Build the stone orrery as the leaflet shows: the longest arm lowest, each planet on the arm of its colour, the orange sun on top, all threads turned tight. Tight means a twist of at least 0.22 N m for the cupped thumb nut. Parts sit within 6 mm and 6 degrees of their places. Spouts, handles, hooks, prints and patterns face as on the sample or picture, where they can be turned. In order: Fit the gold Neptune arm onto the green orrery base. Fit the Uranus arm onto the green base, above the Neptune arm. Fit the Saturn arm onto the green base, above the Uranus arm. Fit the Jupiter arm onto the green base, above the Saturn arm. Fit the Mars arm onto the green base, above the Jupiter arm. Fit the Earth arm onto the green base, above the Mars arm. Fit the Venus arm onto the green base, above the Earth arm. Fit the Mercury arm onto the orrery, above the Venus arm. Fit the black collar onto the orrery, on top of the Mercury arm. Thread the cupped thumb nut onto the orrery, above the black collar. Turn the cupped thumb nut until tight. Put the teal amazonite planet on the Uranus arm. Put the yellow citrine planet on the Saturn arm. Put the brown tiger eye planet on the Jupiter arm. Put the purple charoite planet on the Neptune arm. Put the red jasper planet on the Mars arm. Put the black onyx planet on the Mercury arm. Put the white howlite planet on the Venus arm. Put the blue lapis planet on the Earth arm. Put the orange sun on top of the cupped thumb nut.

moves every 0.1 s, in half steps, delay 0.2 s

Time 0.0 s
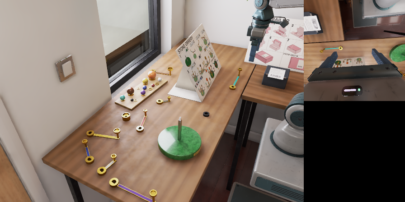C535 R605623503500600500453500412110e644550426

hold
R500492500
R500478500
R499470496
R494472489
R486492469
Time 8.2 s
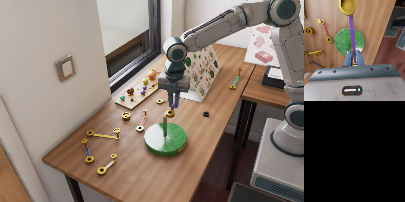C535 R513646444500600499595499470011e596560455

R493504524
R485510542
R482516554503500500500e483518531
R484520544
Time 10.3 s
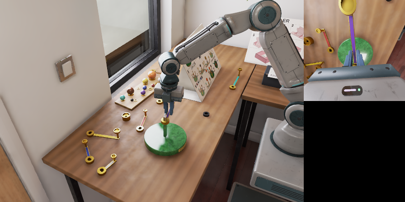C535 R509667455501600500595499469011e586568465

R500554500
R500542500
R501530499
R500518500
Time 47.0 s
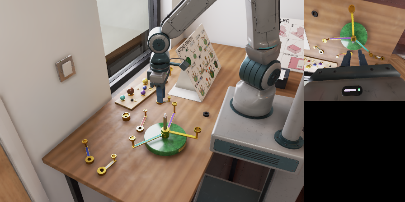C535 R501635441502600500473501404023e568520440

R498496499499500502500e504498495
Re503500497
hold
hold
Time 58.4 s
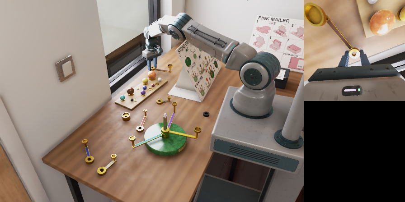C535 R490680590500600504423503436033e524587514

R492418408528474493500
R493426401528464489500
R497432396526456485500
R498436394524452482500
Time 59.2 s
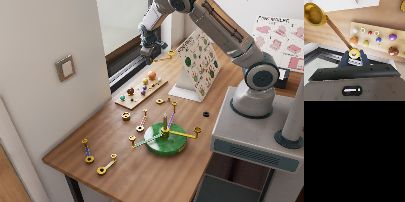C535 R488649549501591542472541413033e524545462

R505456390511442466500
R504458388508442466500
R507462384506442465500
R511464384501440465500
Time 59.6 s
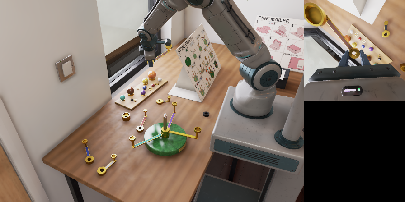C535 R489640525502586550521549415033e534536441

R510468382498442467500e573464459
R511472380495442466500
R512478377491442468500
R513482376486444471500
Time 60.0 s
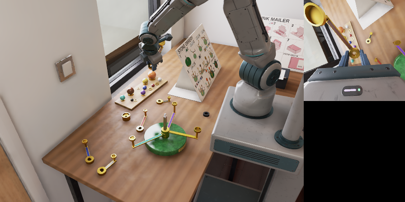C535 R492633499501586550566538435033e550528432

R514488373481448474500
R513494371476450477500
R513506371469454481500
R515516375464458485500
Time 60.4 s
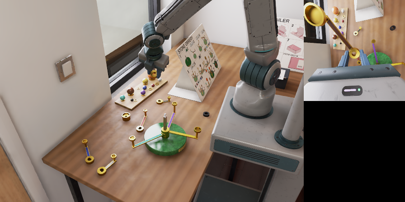C535 R495630472500592539592516464033e564522436

R514530385460464490500
R511544396459470493500
R506556421466478496500
R505562447474486498500e463514486
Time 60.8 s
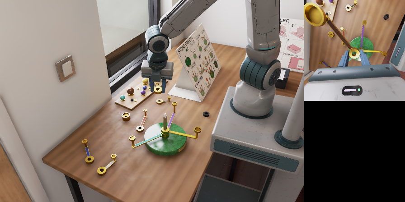C535 R499636447500599513599501489033e566521438

R501552472482494501500e464514485
R499536489491498500500
R499518498
hold
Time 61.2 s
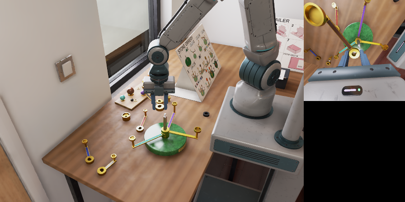C535 R499647440501600500600499496033e559524436

hold
R498500501
R501500502
R511502503
R522506506500502500500
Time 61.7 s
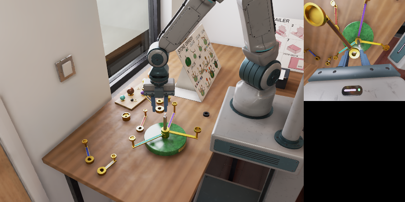C535 R499648440501600500600499496033e558524436

R524518507
R522530506
R514532504
R505528502
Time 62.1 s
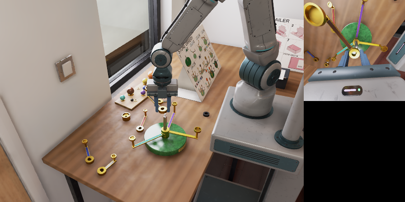C535 R503651441501600500600499495033e558524436

R501524502
R500524500
R500528500
R500534500
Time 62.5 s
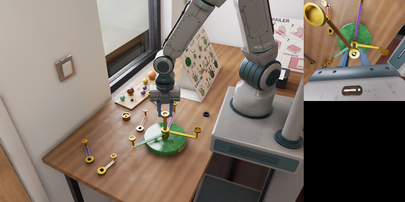C535 R505657441501600500600499495033e554526435

R500546500
R500554500
R500550500
R500540500501502502500
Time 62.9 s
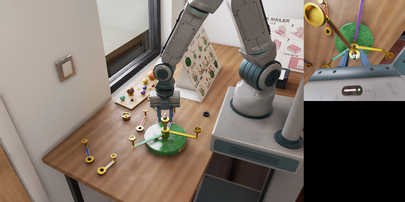C535 R505665441501600500600499495033e545530434

R500526500
R500516500
hold
hold
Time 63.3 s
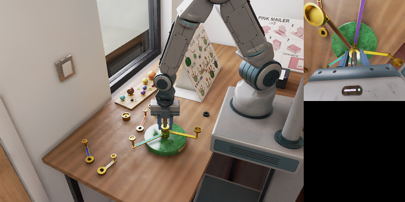C535 R505673441500600500600500494033e539534434

hold
R500500500500500500512
hold
hold
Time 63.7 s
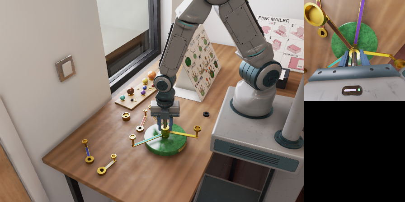C535 R505674441500600500600500494034e539534434

hold
hold
R500488500
R502478499
R500472491
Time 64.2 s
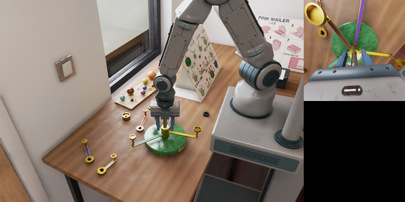C535 R505673441501600500600500494045e540533434

R497474479
R487472457e525492468
R478470444e524496461
R461460462
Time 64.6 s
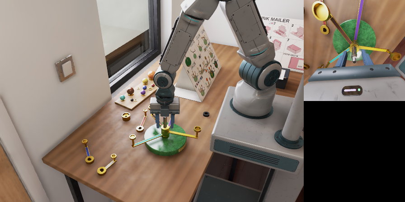C535 R504667437500600500600500494045e545531431

R444452494
R438454525
R443466541
R458480539
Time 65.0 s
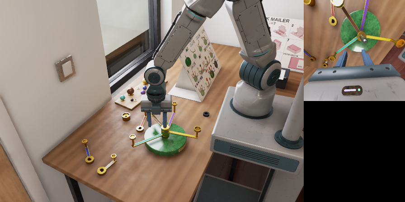C535 R493658434500600500600500494045e548530429

R474492528
R489498513
hold
hold
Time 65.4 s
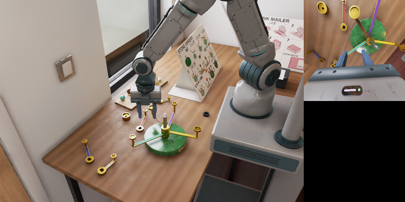C535 R487655440501600500600499494045e545531432

hold
B499500504
B495500518
R502500499 B489500538
R504500495500498500500 B484499555
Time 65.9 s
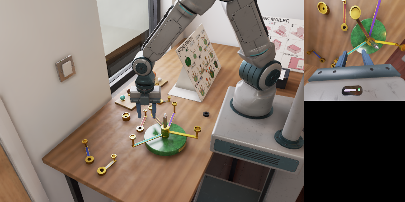C535 R487655438500600500600500496045e546531431

B481499562
B482499560
B485499550
R498500501 B489500535
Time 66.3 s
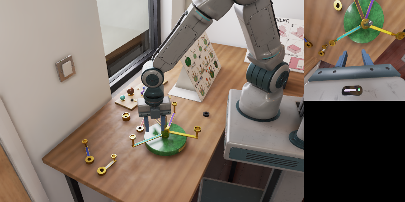C535 R497655415500600500599500513045e556531418

B495500515
R497500505
hold
hold
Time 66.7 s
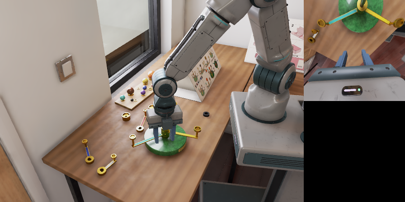C535 R502655407500600500598500520045e560531414

hold
hold
R500500500
hold
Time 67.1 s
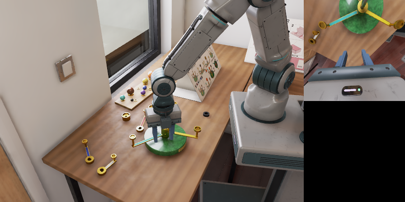C535 R502655408501600500598499520045e560531414

hold
hold
hold
R500510500e500510500
R500526500e500526500
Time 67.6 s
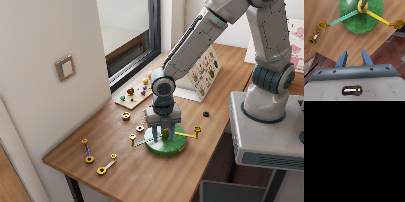C535 R502655408500600500598499520045e560531414

R500538500e500538500
R500542500e500542500
R500536500e502538501
R500520500e502524501
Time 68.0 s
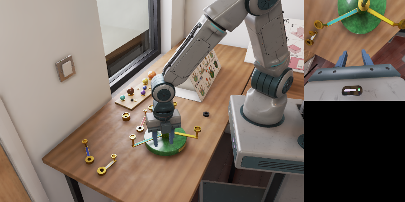C535 R502662407501600500598499520045e560538414

hold
hold
hold
R501502502
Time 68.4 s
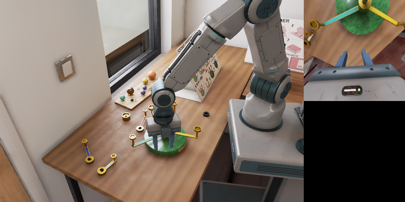C535 R502665407500600500598500520045e560541414

hold
R498500507
R492500517
R484502535500506500500
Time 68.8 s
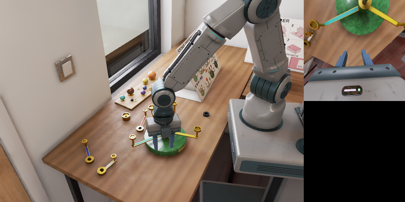C535 R502665408500600500598500520045e560541415

R475502554500512500500
R463504574500522500500
R456506592500532500505
R450506602500540500500
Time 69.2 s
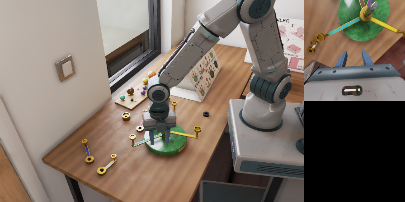C535 R496666419501600500599499511045e556542418

R449508606500546500500e454524520
R451512604501546502500e449528520
R452516601501542502500e446532524
R456518592500534500500
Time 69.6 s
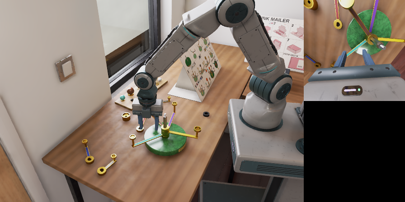C535 R486668441500600500598500479050e546547423

R463522578502526499500
R475522554502516499500
R485520531
R493514514
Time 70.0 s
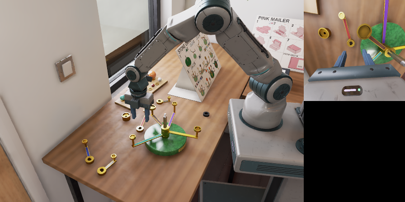C535 R478672457501600500592499460050e536553429

R499506504501500502500
hold
hold
R500502500
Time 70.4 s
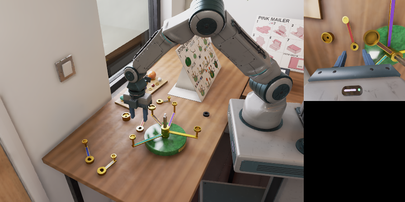C535 R477674459500600500591500459050e534555430

R500510500
R499522498
R499542498
R500556500
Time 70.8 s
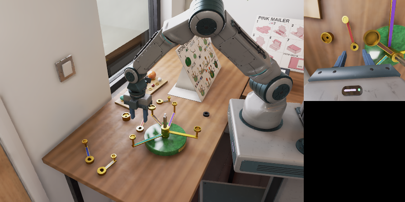C535 R477676459500600500591500459050e533556430

R500554500
R500544500
R500530500
R500518500
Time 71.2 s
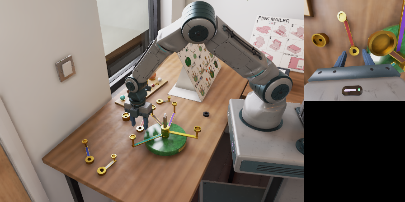C535 R477687459500600500591500459050e528562432

hold
R500502500
R500500500500500500460
R500500500500500500460
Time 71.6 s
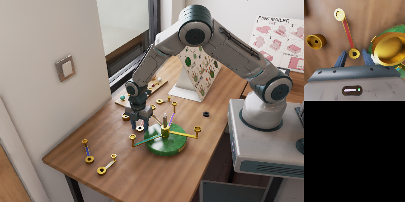C535 R477690459500600500591500459050e526563432

R500500500500500500461
hold
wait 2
R500486500e506494492
R498468501500502500500e514486490
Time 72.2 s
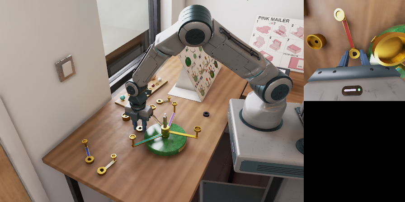C535 R477690459500600500591500459033e526563432

R493448506500512500500e520478491
R487432512500526500500e522476488
R475422517500548500500e520480482
R472420520500568500500e515490479
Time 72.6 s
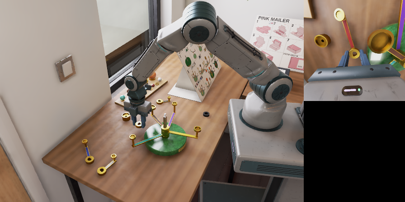C535 R475679460500600500587500451033e530559430

R475422521500580500500e513494478
R480426520500584500500e511496479
R490432515500586500500e510496477
R496436509500588500500
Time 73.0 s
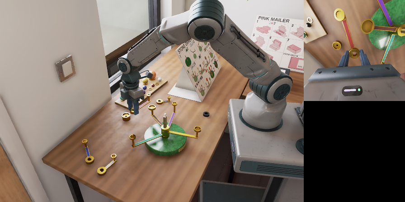C535 R470663464500600500548500412033e533557425

R507438502500588500500
R516442498500586500500
R527448491500586500500e526488466
R533454485500588500500e529490459
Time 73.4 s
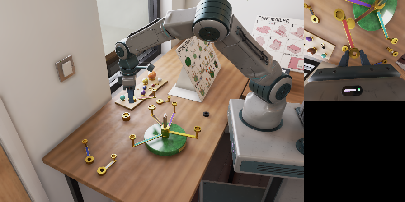C535 R471649465500600501485500401033e538554420

R538460480500588500500e532488456
R543466476499586498500e536490455
R548474471499586498500e537492453
R552480468500588500500e541496450
